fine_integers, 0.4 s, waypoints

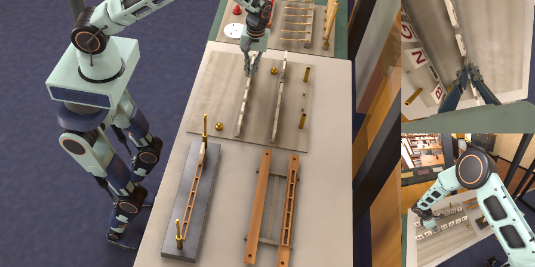R 493 258 68, 0 0 -100, -100 0 0, 10. Base. Camera 565 -934 1145, -14 62 -77, 98 22 0
49325,25828,6803,-22205,22198,6,987,0,0,0

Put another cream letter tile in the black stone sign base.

49324,25836,7050,-22203,22184,1,0,-3,-3,-1
